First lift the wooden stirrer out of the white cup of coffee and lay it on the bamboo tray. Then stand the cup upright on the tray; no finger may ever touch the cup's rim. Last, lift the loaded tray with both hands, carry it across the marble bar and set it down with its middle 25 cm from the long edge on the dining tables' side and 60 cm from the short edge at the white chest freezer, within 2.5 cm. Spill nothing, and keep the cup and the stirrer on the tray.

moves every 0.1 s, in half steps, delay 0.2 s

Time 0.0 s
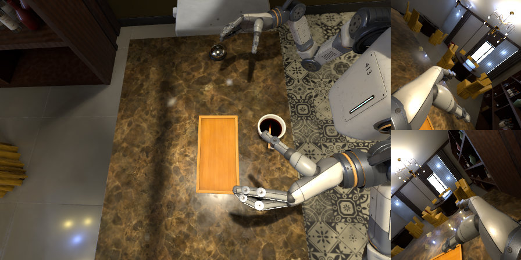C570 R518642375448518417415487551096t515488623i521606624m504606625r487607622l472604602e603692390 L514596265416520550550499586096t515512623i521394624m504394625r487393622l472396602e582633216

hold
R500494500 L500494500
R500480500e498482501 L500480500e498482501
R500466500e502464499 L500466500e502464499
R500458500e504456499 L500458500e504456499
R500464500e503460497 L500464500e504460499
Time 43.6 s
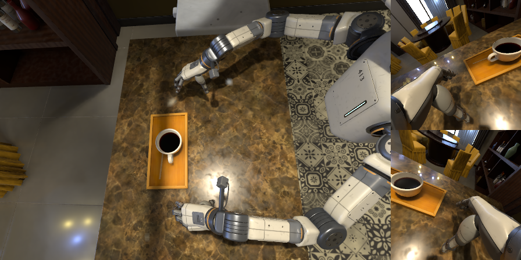C570 R474683358492597478401494510096t515488623i521606624m504606625r487607622l472605602e556655404 L477681247493597522600505508096t515512623i521394624m504394625r488393622l473398603e567662232

hold
hold
hold
hold
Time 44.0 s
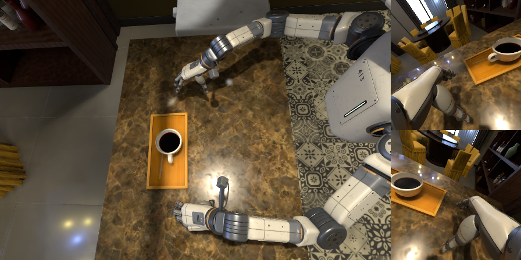C570 R474683358492597478401494510096t515488623i521606624m504606625r487607622l472605602e556655404 L477681247493597522600505508096t515512623i521394624m504394625r488393622l473397603e567662232

hold
hold
hold
hold
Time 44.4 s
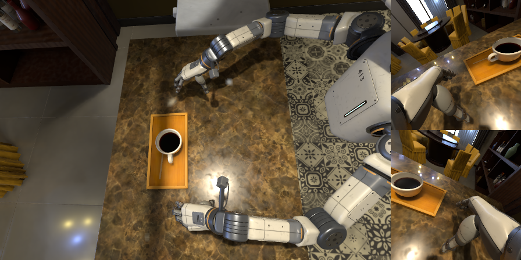C570 R474683358492597478401494510096t515488623i521606624m504606625r487607622l472605602e556655404 L477681247493597522600505508096t515512623i521394624m504394625r488393622l473397603e567662232

hold
hold
hold
hold
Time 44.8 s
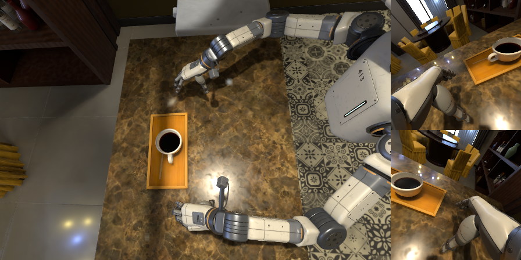C570 R474683358492597478401494510096t515488623i521606624m504606625r487607622l472605602e556655404 L477681247493597522600505508096t515512623i521394624m504394625r488393622l473397603e567662232

hold
hold
hold
hold
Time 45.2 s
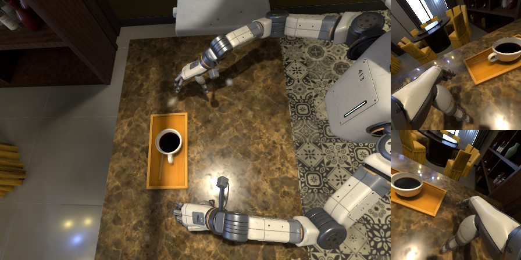C570 R474683358492597478401494510096t515488623i521606624m504606625r487607622l472605602e556655404 L477681247493597522600505508096t515512623i521394624m504394625r488393622l472397603e567662232

hold
hold
hold
hold
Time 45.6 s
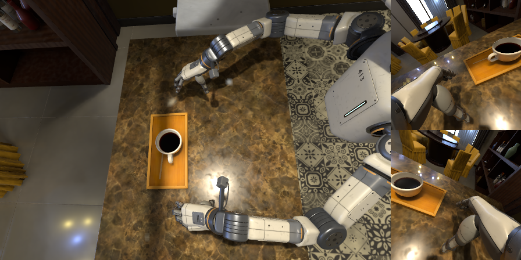C570 R474683358492597478401494510096t515488623i521606624m504606625r487607622l472605602e556655404 L477681247493597522600505508096t515512623i521394624m504394625r488393622l472397603e567662232

hold
hold
hold
hold
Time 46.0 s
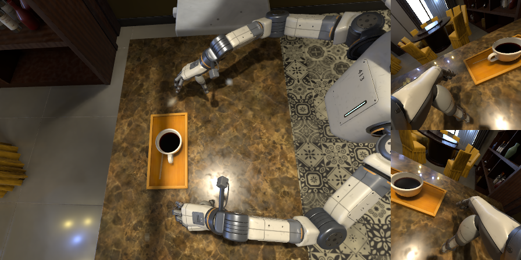C570 R474683358492597478401494510096t515488623i521606624m504606625r487607622l472605602e556655404 L477681247493597522600505508096t515512623i521394624m504394625r488393622l472397603e567662232

hold
hold
hold
hold
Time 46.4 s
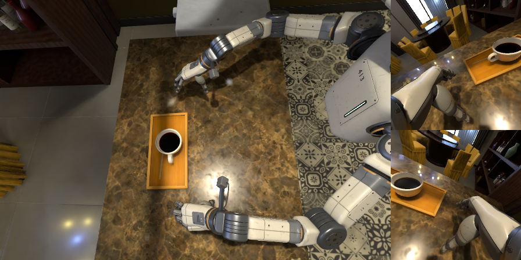C570 R474683358492597478401494510096t515488623i521606624m504606625r487607622l472605602e556655404 L477681247493597522600505508096t515512623i521394624m504394625r488393622l472397603e567662232

hold
hold
hold
hold
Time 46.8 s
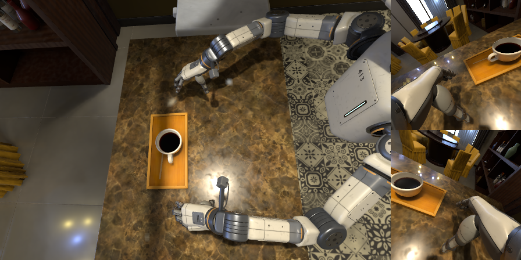C570 R474683358492597478401494510096t515488623i521606624m504606625r487607622l472605602e556655404 L477681247493597522600505508096t515512623i521394624m504394625r488393622l472397603e567662232

hold
hold
hold
hold
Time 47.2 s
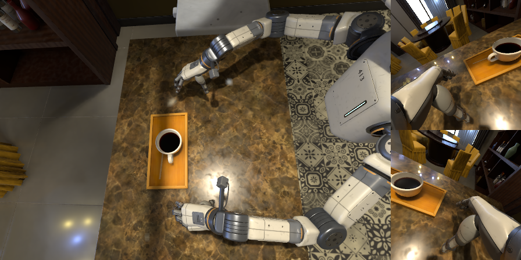C570 R474683358492597478401494510096t515488623i521606624m504606625r487607622l472605602e556655404 L477681247493597522600505508096t515512623i521394624m504394625r488393622l472397603e567662232

hold
hold
hold
hold
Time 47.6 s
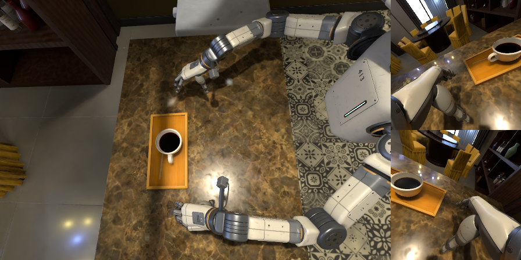C570 R474683358492597478401494510096t515488623i521606624m504606625r487607622l472605602e556655404 L477681247493597522600505508096t515512623i521394624m504394625r488393622l472397603e567662232

hold
hold
hold
hold
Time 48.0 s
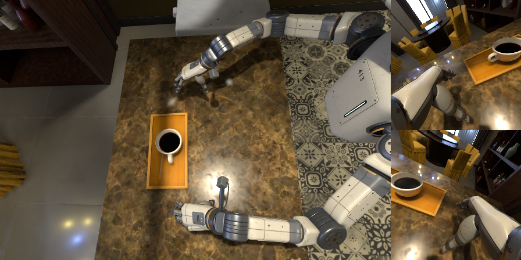C570 R474683358492597478401494510096t515488623i521606624m504606625r487607622l472605602e556655404 L477681247493597522600505508096t515512623i521394624m504394625r488393622l472397603e567662232

hold
hold
hold
hold
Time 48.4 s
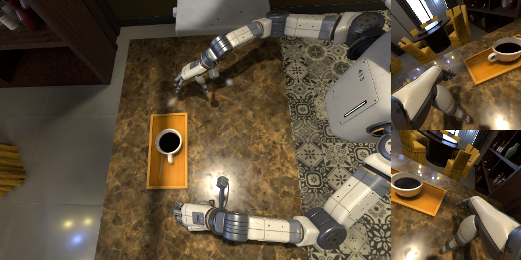C570 R474683358492597478401494510096t515488623i521606624m504606625r487607622l472605602e556655404 L477681247493597522600505508096t515512623i521394624m504394625r488393622l472397603e567662232

hold
hold
hold
hold
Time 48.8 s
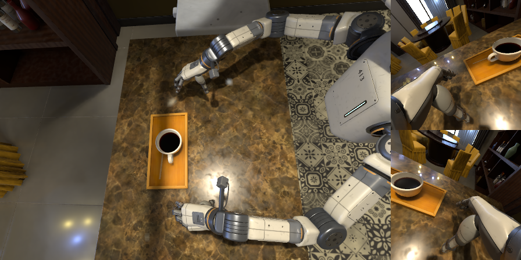C570 R474683358492597478401494510096t515488623i521606624m504606625r487607622l472605602e556655404 L477681247493597522600505508096t515512623i521394624m504394625r488393622l472397603e567662232

hold
hold
hold
hold
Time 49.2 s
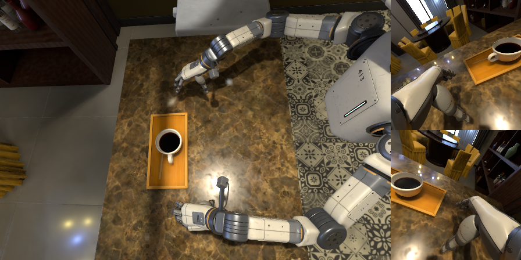C570 R474683358492597478401494510096t515488623i521606624m504606625r487607622l472605602e556655404 L477681247493597522600505508096t515512623i521394624m504394625r488393622l472397603e567662232

hold
hold
hold
hold
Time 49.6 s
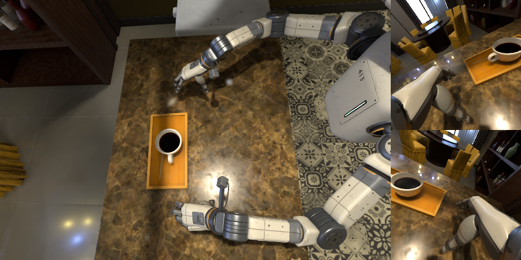C570 R474683358492597478401494510096t515488623i521606624m504606625r487607622l472605602e556655404 L477681247493597522600505508096t515512623i521394624m504394625r488393622l472397603e567662232

hold
hold
hold
hold
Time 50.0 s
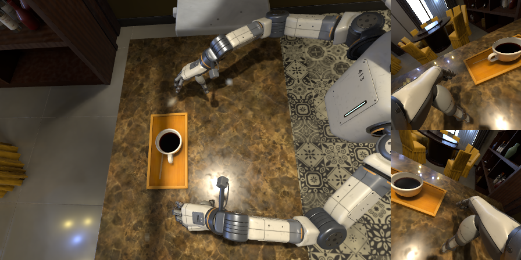C570 R474683358492597478401494510096t515488623i521606624m504606625r487607622l472605602e556655404 L477681247493597522600505508096t515512623i521394624m504394625r488393622l472397603e567662232

hold
hold
hold
hold
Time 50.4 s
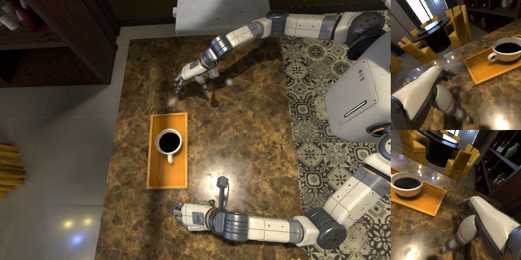C570 R474683358492597478401494510096t515488623i521606624m504606625r487607622l472605602e556655404 L477681247493597522600505508096t515512623i521394624m504394625r488393622l472397603e567662232

hold
hold
hold
hold
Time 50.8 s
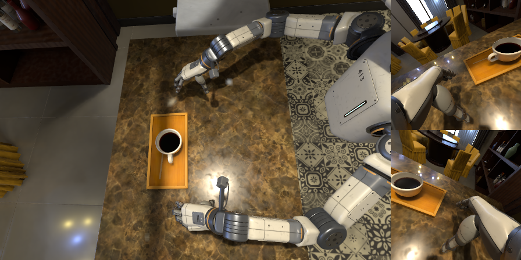C570 R474683358492597478401494510096t515488623i521606624m504606625r487607622l472605602e556655404 L477681247493597522600505508096t515512623i521394624m504394625r488393622l472397603e567662232

hold
hold
hold
hold
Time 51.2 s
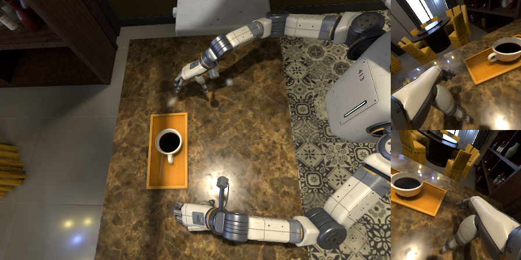C570 R474683358492597478401494510096t515488623i521606624m504606625r487607622l472605602e556655404 L477681247493597522600505508096t515512623i521394624m504394625r488393622l472397603e567662232

hold
hold
hold
hold
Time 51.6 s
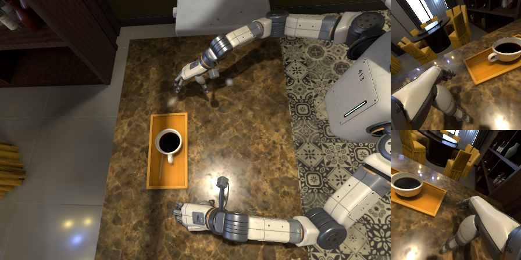C570 R474683358492597478401494510096t515488623i521606624m504606625r487607622l472605602e556655404 L477681247493597522600505508096t515512623i521394624m504394625r488393622l472397603e567662232

hold
hold
hold
hold
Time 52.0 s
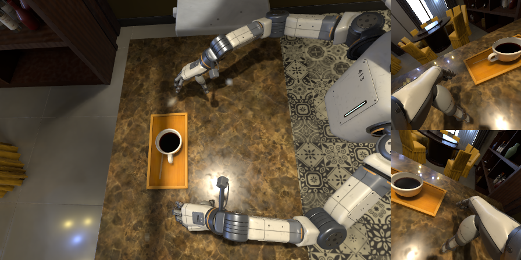C570 R474683358492597478401494510096t515488623i521606624m504606625r487607622l472605602e556655404 L477681247493597522600505508096t515512623i521394624m504394625r488393622l472397603e567662232

hold
hold
hold
hold
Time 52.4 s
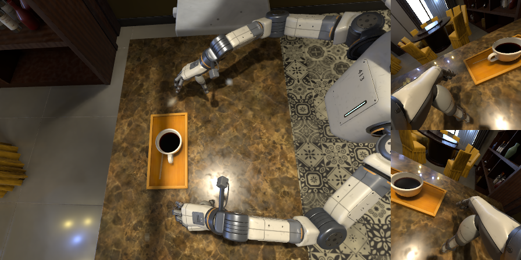C570 R474683358492597478401494510096t515488623i521606624m504606625r487607622l472605602e556655404 L477681247493597522600505508096t515512623i521394624m504394625r488393622l472397603e567662232

hold
hold
hold
hold
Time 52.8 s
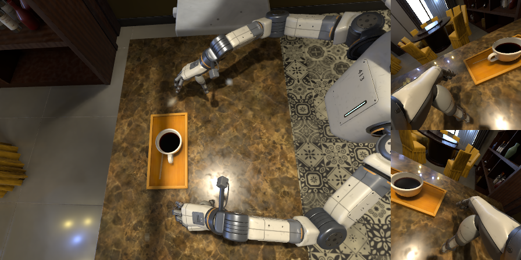C570 R474683358492597478401494510096t515488623i521606624m504606625r487607622l472605602e556655404 L477681247493597522600505508096t515512623i521394624m504394625r488393622l472397603e567662232

hold
hold
hold
hold
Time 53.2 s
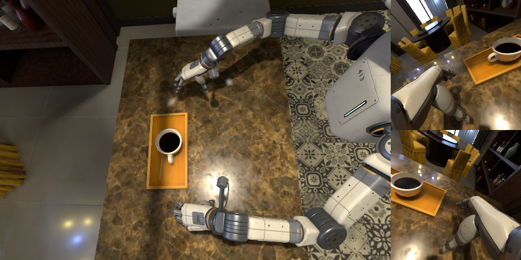C570 R474683358492597478401494510096t515488623i521606624m504606625r487607622l472605602e556655404 L477681247493597522600505508096t515512623i521394624m504394625r488393622l472397603e567662232

hold
hold
hold
hold
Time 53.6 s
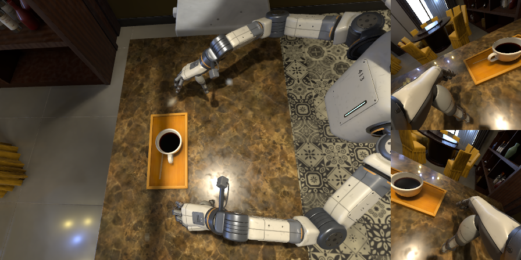C570 R474683358492597478401494510096t515488623i521606624m504606625r487607622l472605602e556655404 L477681247493597522600505508096t515512623i521394624m504394625r488393622l472397603e567662232

hold
hold
hold
hold
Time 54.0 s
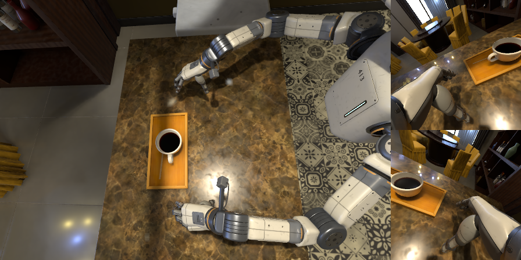C570 R474683358492597478401494510096t515488623i521606624m504606625r487607622l472605602e556655404 L477681247493597522600505508096t515512623i521394624m504394625r488393622l472397603e567662232

hold
hold
hold
hold
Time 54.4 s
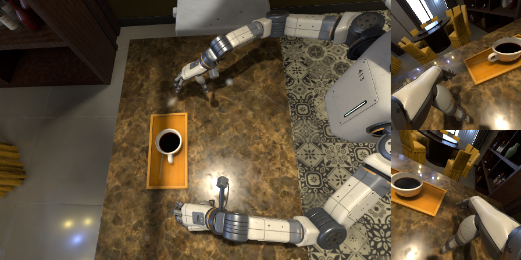C570 R474683358492597478401494510096t515488623i521606624m504606625r487607622l472605602e556655404 L477681247493597522600505508096t515512623i521394624m504394625r488393622l472397603e567662232

hold
hold
hold
hold
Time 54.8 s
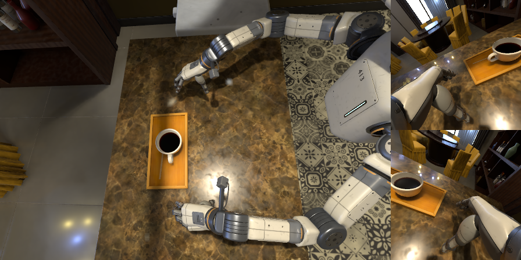C570 R474683358492597478401494510096t515488623i521606624m504606625r487607622l472605602e556655404 L477681247493597522600505508096t515512623i521394624m504394625r488393622l472397603e567662232

hold
hold
hold
hold
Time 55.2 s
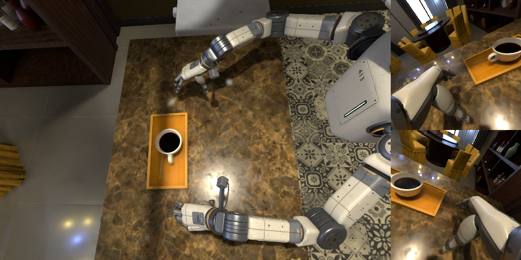C570 R474683358492597478401494510096t515488623i521606624m504606625r487607622l472605602e556655404 L477681247493597522600505508096t515512623i521394624m504394625r488393622l472397603e567662232

hold
hold
hold
hold
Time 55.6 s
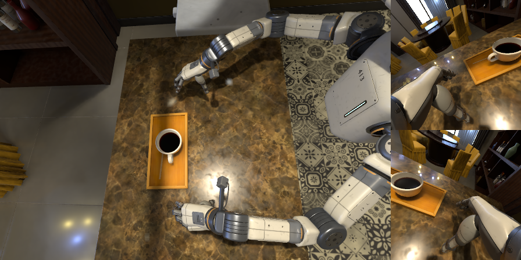C570 R474683358492597478401494510096t515488623i521606624m504606625r487607622l472605602e556655404 L477681247493597522600505508096t515512623i521394624m504394625r488393622l472397603e567662232

hold
hold
hold
hold
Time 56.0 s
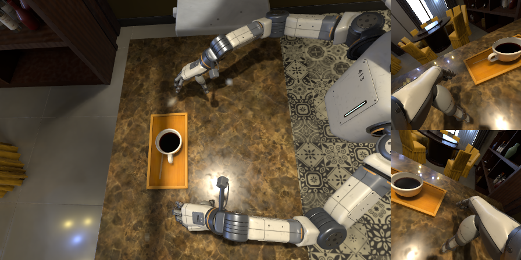C570 R474683358492597478401494510096t515488623i521606624m504606625r487607622l472605602e556655404 L477681247493597522600505508096t515512623i521394624m504394625r488393622l472397603e567662232

hold
hold
hold
hold
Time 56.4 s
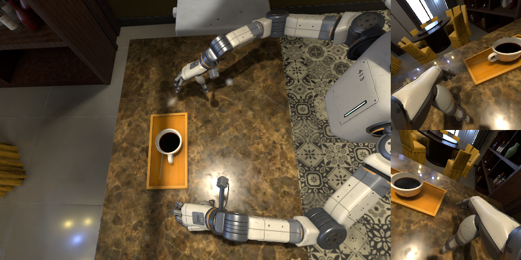C570 R474683358492597478401494510096t515488623i521606624m504606625r487607622l472605602e556655404 L477681247493597522600505508096t515512623i521394624m504394625r488393622l472397603e567662232

hold
hold
hold
hold
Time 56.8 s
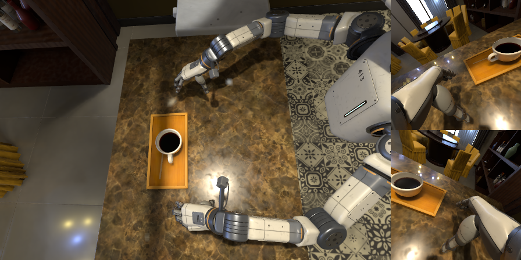C570 R474683358492597478401494510096t515488623i521606624m504606625r487607622l472605602e556655404 L477681247493597522600505508096t515512623i521394624m504394625r488393622l472397603e567662232

done
